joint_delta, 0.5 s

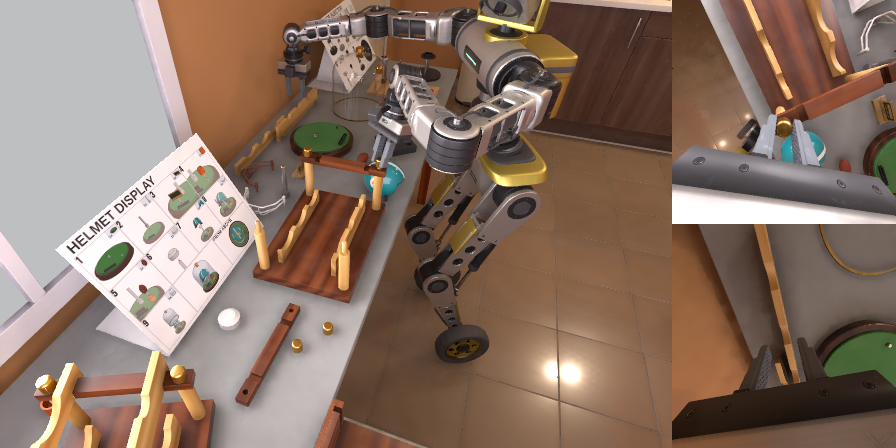R joints 83 42 -91 39 -89 82 113, 568 -439 105, 0 -1 -100, -90 43 0, 38. L joints 91 42 -90 131 -102 97 -62, 358 144 186, 23 13 -97, 49 -87 0, 22. Torso joints 408. Base. Camera 550 1035 785, -7 -74 -67, -100 9 0

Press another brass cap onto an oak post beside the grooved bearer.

L489500491500484493502478 B500500500
